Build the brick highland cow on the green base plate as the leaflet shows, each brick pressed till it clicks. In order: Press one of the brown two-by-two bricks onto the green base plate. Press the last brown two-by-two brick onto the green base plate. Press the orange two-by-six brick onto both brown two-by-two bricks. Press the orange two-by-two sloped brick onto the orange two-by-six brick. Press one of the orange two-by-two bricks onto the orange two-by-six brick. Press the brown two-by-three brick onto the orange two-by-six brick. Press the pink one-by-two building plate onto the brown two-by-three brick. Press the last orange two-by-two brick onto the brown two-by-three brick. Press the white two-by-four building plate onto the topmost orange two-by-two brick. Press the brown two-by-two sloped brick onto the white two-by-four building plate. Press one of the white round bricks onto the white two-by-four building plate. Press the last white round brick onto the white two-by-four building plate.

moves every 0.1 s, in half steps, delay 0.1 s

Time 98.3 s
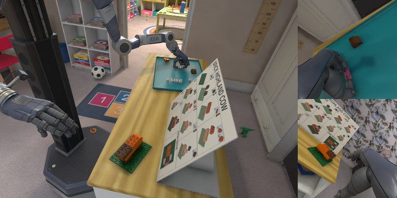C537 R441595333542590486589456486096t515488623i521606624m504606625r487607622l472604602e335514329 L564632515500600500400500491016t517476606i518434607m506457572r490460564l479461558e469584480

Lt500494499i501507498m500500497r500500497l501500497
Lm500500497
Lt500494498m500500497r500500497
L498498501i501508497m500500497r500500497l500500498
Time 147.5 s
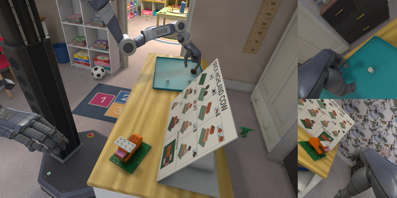C537 R439595320542590486589456486096t515488623i521606624m504606625r487607622l472604602e333514316 L574610486499600498401500516027t515482625i515424626m506456574r490460566l479461560e480576472

L538516573504472498500
L528522551503480497500
L517524530503488497500
L506516513
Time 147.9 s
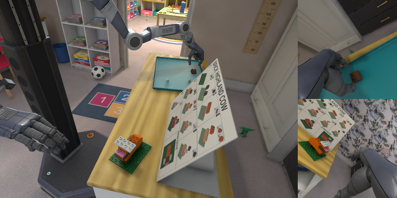C537 R439595320542590486589456486096t515488623i521606624m504606625r487607622l472604602e333514316 L582615500500600500400500498027t515482625i515424626m506456574r490460566l479461560e484572475

hold
L498498501500500500500
hold
hold
L499498498
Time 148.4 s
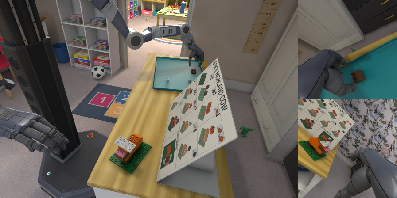C537 R439595320542590486589456486096t515488623i521606624m504606625r487607622l472604602e333514316 L583616501500600500400500497027t515482625i515424626m506456574r490460566l479461560e485572476

hold
L499506498
L499520498
L498530496500502500500
L498532496
L497528499t500493500i500506500
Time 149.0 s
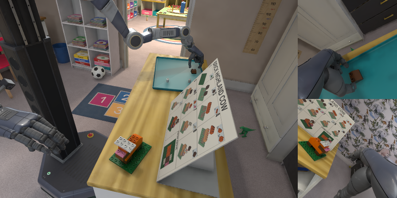C537 R439595320542590486589456486096t515488623i521606624m504606625r487607622l472604602e333514316 L583621501500600500400500498027t515482625i515424626m506456574r490460566l479461560e484572475

L498520501
L498512501i500507500
Lt500495500i500507500
Lt500495500i500507500
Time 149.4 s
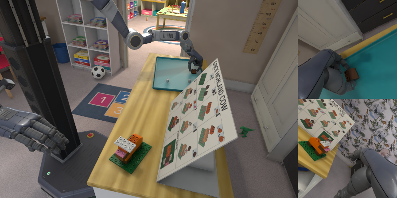C537 R439595320542590486589456486096t515488623i521606624m504606625r487607622l472604602e333514316 L583625500500600500400500498018t515476625i516430626m506456574r490460566l479461560e484572475

L498498501t500500499i500503499
Lt501493498i501509497m500500499r500500499l500500499
Lt501485496i502516495m500500497r500500497l500500497
Lt502478494i503520494l501500497
